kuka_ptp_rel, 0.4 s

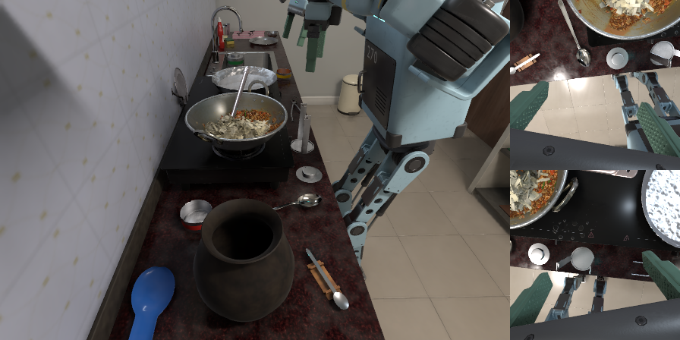R joints 121 35 -84 122 -80 90 -109, 365 -97 1205, 25 9 -96, 30 -95 -1, 110. L joints 123 54 -82 113 -66 109 -136, 361 256 1242, 0 1 -100, -35 -93 -1, 108. Torso joints 510. Base. Camera 520 946 1453, -1 -78 -62, -100 2 -1

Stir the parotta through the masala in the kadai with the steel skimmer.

R: PTP_REL {A1 -2.28, A2 4.00, A3 0.65, A4 2.16, A5 -2.90, A6 -4.19, A7 2.08}
R: GRIP(103.0)
L: PTP_REL {A1 0.05, A2 -0.12, A3 0.01, A4 0.03, A5 0.05, A6 0.00, A7 0.16}
